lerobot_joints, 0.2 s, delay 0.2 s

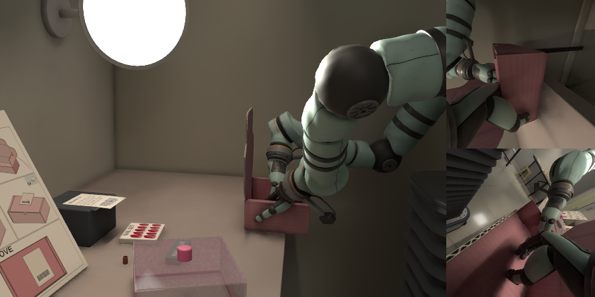R joints 27 21 -12 96 87 -105 -34, 468 -142 797, 18 -4 -98, -2 100 -5, 29, tips 12 18 104, 18 59 105, 4 61 105. L joints 82 32 -107 101 6 -48 58, 493 -23 812, 73 3 -69, -5 100 0, 3, tips 14 -33 102, 17 -49 104, 5 -50 104. Torso joints 249. Base. Camera 424 883 1120, 16 -97 -17, -99 -17 3
{"right_j1.pos": 27.0, "right_j2.pos": 20.8, "right_j3.pos": -12.3, "right_j4.pos": 96.0, "right_j5.pos": 87.3, "right_j6.pos": -105.3, "right_j7.pos": -34.4, "right_grip.pos": 36, "right_thumb_x.pos": 12.4, "right_thumb_y.pos": 18.1, "right_thumb_z.pos": 104.1, "right_index_x.pos": 18.1, "right_index_y.pos": 59.2, "right_index_z.pos": 104.9, "right_middle_x.pos": 3.8, "right_middle_y.pos": 60.7, "right_middle_z.pos": 104.8, "left_j1.pos": 82.3, "left_j2.pos": 32.3, "left_j3.pos": -107.3, "left_j4.pos": 101.4, "left_j5.pos": 6.2, "left_j6.pos": -48.4, "left_j7.pos": 58.4, "left_grip.pos": 4, "left_thumb_x.pos": 13.7, "left_thumb_y.pos": -33.3, "left_thumb_z.pos": 101.9, "left_index_x.pos": 17.1, "left_index_y.pos": -48.8, "left_index_z.pos": 103.5, "left_middle_x.pos": 5.2, "left_middle_y.pos": -49.5, "left_middle_z.pos": 103.8, "t1.pos": 249.0, "forward.pos": 0.0, "left.pos": 0.0, "turn_left.pos": 0.0}

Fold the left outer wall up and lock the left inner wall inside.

{"right_j1.pos": 26.7, "right_j2.pos": 20.7, "right_j3.pos": -12.5, "right_j4.pos": 95.2, "right_j5.pos": 85.9, "right_j6.pos": -105.1, "right_j7.pos": -35.4, "right_grip.pos": 33, "right_thumb_x.pos": 12.6, "right_thumb_y.pos": 18.2, "right_thumb_z.pos": 104.1, "right_index_x.pos": 18.1, "right_index_y.pos": 54.9, "right_index_z.pos": 104.3, "right_middle_x.pos": 3.8, "right_middle_y.pos": 60.4, "right_middle_z.pos": 104.9, "left_j1.pos": 83.8, "left_j2.pos": 33.2, "left_j3.pos": -107.0, "left_j4.pos": 103.1, "left_j5.pos": 8.0, "left_j6.pos": -49.0, "left_j7.pos": 58.0, "left_grip.pos": 0, "left_thumb_x.pos": 15.2, "left_thumb_y.pos": -62.3, "left_thumb_z.pos": 85.0, "left_index_x.pos": 16.5, "left_index_y.pos": -28.8, "left_index_z.pos": 93.5, "left_middle_x.pos": 4.4, "left_middle_y.pos": -36.6, "left_middle_z.pos": 97.9, "t1.pos": 248.8, "forward.pos": 0.0, "left.pos": -0.1, "turn_left.pos": 0.0}
